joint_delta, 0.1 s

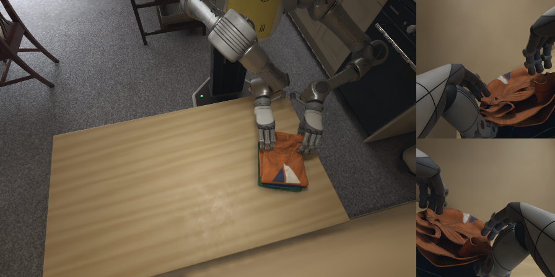R joints 111 18 -120 112 -145 91 -24, 616 -16 72, 58 3 -81, 79 -26 56, 48, tips 13 19 134, 25 83 135, 7 83 135, -11 83 132. L joints 43 54 -68 119 -14 -49 95, 649 101 70, 48 -32 -81, -81 18 -56, 48, tips 13 -19 134, 25 -83 135, 7 -83 135, -11 -83 131. Torso joints 577. Base. Camera 952 -320 871, -44 8 -89, 16 99 0

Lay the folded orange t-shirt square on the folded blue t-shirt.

R510525512508522449475501t500500500i500500500m500500500r500500500 L538518478524582479475500t500501500i500500500m500500500r500500500 B500500500
